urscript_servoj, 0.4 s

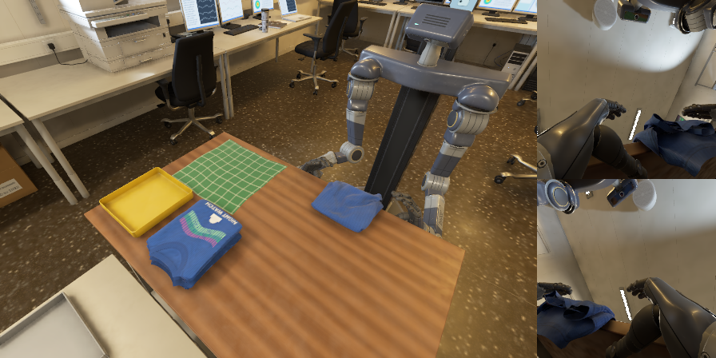R joints -31 16 66 68 117 -105 -114, 465 -128 810, 55 82 14, -25 0 97, 96, tips 16 -12 123, 21 106 124, 4 107 125, -13 107 122, -28 104 103. L joints 29 9 -15 68 138 -92 -122, 464 125 811, 56 -82 15, 25 -1 -97, 96, tips 15 12 123, 21 -106 124, 4 -106 125, -13 -107 122, -28 -104 102. Torso joints 403. Base. Camera 1213 177 1514, -58 -46 -68, -63 78 1
servoj([-0.5444, 0.2870, 1.1535, 1.1809, 2.0419, -1.8276, -1.9823]) # right
rq_move(0) # right
set_thumb([0.016, -0.012, 0.123]) # right
set_index([0.021, 0.106, 0.124]) # right
set_middle([0.004, 0.107, 0.125]) # right
set_ring([-0.013, 0.107, 0.122]) # right
set_little([-0.028, 0.104, 0.103]) # right
servoj([0.5082, 0.1493, -0.2620, 1.1932, 2.4023, -1.6140, -2.1378]) # left
rq_move(0) # left
set_thumb([0.015, 0.012, 0.123]) # left
set_index([0.021, -0.106, 0.124]) # left
set_middle([0.004, -0.106, 0.125]) # left
set_ring([-0.013, -0.107, 0.122]) # left
set_little([-0.028, -0.104, 0.102]) # left
set_torso([0.403])
set_base([0.000, 0.000, 0.0000])

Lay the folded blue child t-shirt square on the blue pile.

servoj([-0.5606, 0.3026, 1.1432, 1.1622, 2.0340, -1.8158, -2.0178]) # right
set_middle([0.004, 0.106, 0.125]) # right
set_little([-0.028, 0.105, 0.102]) # right
servoj([0.4751, 0.1653, -0.2748, 1.1747, 2.4186, -1.5969, -2.1799]) # left
set_ring([-0.012, -0.107, 0.122]) # left
set_little([-0.028, -0.105, 0.102]) # left
